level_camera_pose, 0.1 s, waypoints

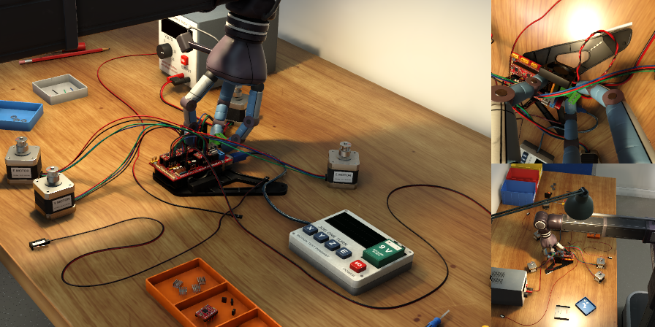R -15 550 1059, -20 97 -16, 83 25 50, 38, tips 0 -47 147, 16 4 149, -16 4 150. Camera 589, 2 49 87, 100 -4 0
R496638515480597484583525550038t500500500i500500500m500500500

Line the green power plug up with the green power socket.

R496638515480597484582525551023i484497493m514499495
